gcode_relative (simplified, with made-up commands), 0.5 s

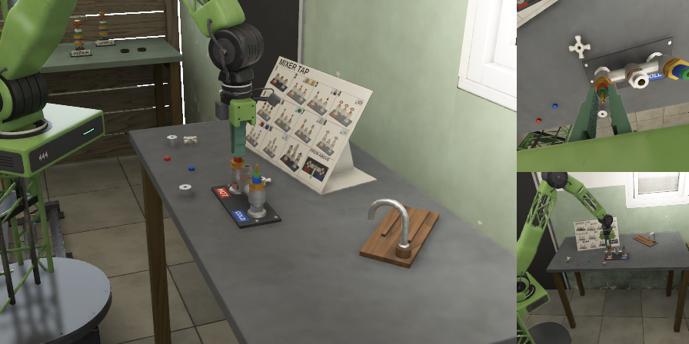R 762 -113 92, 0 0 -100, 66 -75 0, 19. Base. Camera 1260 -1302 616, -32 86 -40, 93 35 0

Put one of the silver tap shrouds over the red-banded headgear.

G91 G1 X-0.4 Y0.9 Z10.5 A0.0 B0.0 C0.0 S23.5
